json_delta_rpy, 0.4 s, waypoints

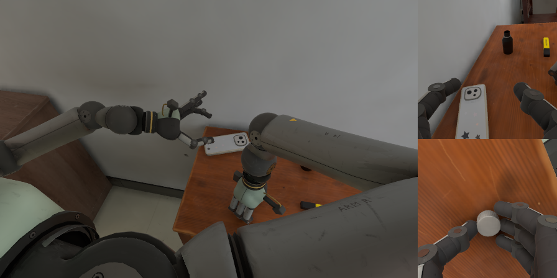R 372 -329 754, -6 2 -100, -86 50 6, 23, tips 0 -19 144, 23 17 145, 0 21 147, -23 17 145. L 521 -182 919, 35 -88 -33, -93 -28 -26, 63, tips 0 41 145, 23 -103 129, 0 -39 147, -23 -103 129. Camera 77 -314 1408, 62 18 -76, 22 -97 -5

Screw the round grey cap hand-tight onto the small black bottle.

{"right": {"position": {"x": 0.1, "y": 0.8, "z": 0.2}, "grip": 0.04, "thumb": {"thumb_x": 0.0, "thumb_y": 14.4, "thumb_z": -4.9}, "index": {"index_x": 0.0, "index_y": -8.0, "index_z": -1.6}, "middle": {"middle_x": 0.0, "middle_y": -17.5, "middle_z": -6.0}, "ring": {"ring_x": 0.0, "ring_y": -7.5, "ring_z": -1.5}}, "left": {"position": {"x": 0.0, "y": 0.1, "z": 0.0}, "thumb": {"thumb_x": 0.0, "thumb_y": 0.1, "thumb_z": 0.0}, "index": {"index_x": 0.0, "index_y": 0.0, "index_z": 0.1}, "middle": {"middle_x": 0.0, "middle_y": -0.4, "middle_z": 0.0}, "ring": {"ring_x": 0.0, "ring_y": 0.1, "ring_z": 0.1}}}
